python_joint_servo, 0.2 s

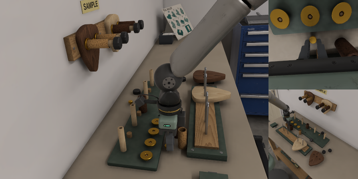R joints -38 36 -19 105 16 42 10, 506 202 23, 0 0 -100, 1 -100 0, 17. Torso joints 533. Base. Camera 430 763 482, 27 -87 -42, -96 -26 -9
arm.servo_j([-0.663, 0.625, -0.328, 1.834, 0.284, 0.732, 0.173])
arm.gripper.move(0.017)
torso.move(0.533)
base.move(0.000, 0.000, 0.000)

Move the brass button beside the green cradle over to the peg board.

arm.gripper.move(0.028)
